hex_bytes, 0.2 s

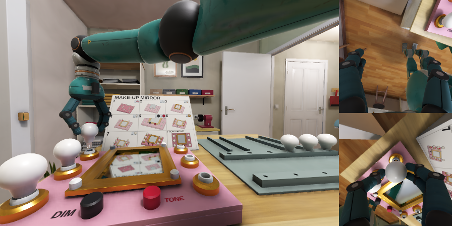R -243 56 340, 0 100 0, 47 0 88, 40, tips 0 -29 145, 12 28 147, -12 29 146. L -358 -41 14, 0 100 0, 94 0 34, 126, tips 0 75 145, 12 -74 147, -12 -74 147. Base. Head -20 2. Camera 177, 0 3 100, 100 0 0

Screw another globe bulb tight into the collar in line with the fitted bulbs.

8027FB8147F38067FDCC1800800800800800800800800800800800800800800800000800800800800800800800800800800800800800800
